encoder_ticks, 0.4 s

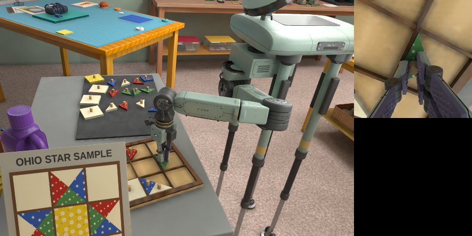R joints -91 103 84 118 76 89 25, 590 215 48, 0 0 -100, -79 -61 0, 10. Torso joints 571. Base. Camera 798 1024 750, -25 -81 -53, -96 25 7
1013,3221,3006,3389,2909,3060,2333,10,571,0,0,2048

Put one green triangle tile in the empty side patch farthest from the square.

1013,3221,3006,3389,2909,3060,2333,24,571,0,0,2048
